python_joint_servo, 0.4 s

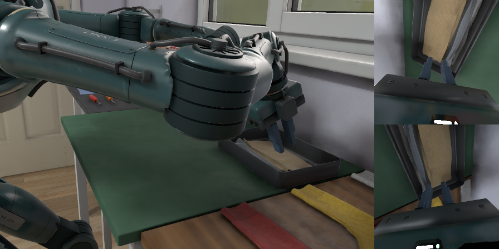R joints 77 45 -78 96 63 -77 -43, 573 -212 77, 41 2 -91, 91 7 41, 23. L joints 87 -2 -93 67 64 -79 -14, 573 -72 79, 43 2 -90, -90 -6 -43, 23. Torso joints 266. Base. Camera 130 -728 327, 37 87 -32, 92 -38 3
right.servo_j([1.344, 0.777, -1.367, 1.671, 1.096, -1.343, -0.744])
right.gripper.move(0.023)
left.servo_j([1.524, -0.042, -1.619, 1.164, 1.113, -1.383, -0.246])
left.gripper.move(0.023)
torso.move(0.266)
base.move(0.000, 0.000, 0.000)

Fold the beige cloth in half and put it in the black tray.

right.servo_j([1.379, 0.769, -1.347, 1.659, 1.163, -1.415, -0.769])
left.servo_j([1.548, -0.049, -1.580, 1.146, 1.174, -1.437, -0.287])
